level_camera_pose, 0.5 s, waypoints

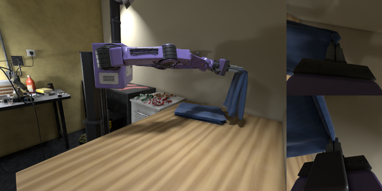R 584 50 795, 93 14 -33, 9 -98 -17, 8. L 668 51 960, 90 14 -41, 10 -99 -10, 7. Base. Camera 1230, 0 26 97, 100 -1 0
R646512449593514467509402483008 L667513490590514459510401490007 B500500500

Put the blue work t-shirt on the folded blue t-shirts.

R608536468579548461543412479004 L627536508579548463543412479004
